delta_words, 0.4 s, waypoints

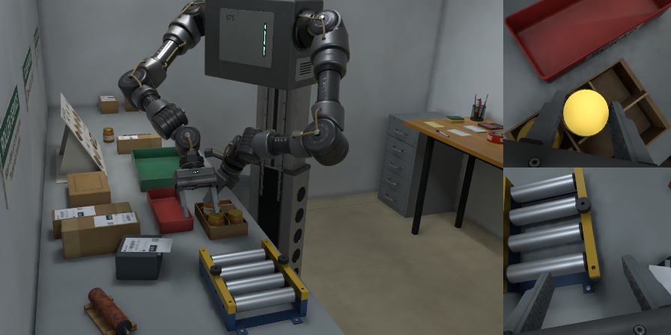R -113 596 1227, 24 77 -59, -93 0 -38, 74. L -104 665 1488, -47 86 22, 43 0 91, 46. Base. Camera 1570, 1 35 94, 100 -4 0

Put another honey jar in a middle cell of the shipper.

R right 0 L right 1 down 32 away 1 tipaway 0 close 9 B500500500
